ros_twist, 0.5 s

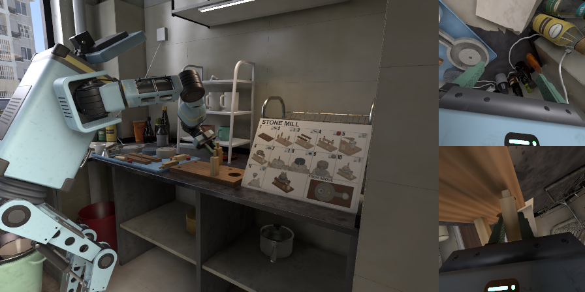R 573 -339 90, 18 -75 -63, 96 0 26, 27. L 462 529 280, 39 14 -91, 57 74 36, 110. Base. Camera -278 -1169 363, 71 68 -19, 70 -72 1

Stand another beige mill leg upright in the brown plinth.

right_twist: {linear: {x: 0.044, y: -0.088, z: 0.005}, angular: {x: -0.39, y: 0.44, z: 0.20}}
right_gripper: {position: 0.000}
left_twist: {linear: {x: 0.000, y: 0.000, z: 0.000}, angular: {x: 0.00, y: 0.00, z: 0.00}}
left_gripper: {position: 0.110}
cmd_vel: {linear: {x: 0.000, y: 0.000}, angular: {z: 0.000}}
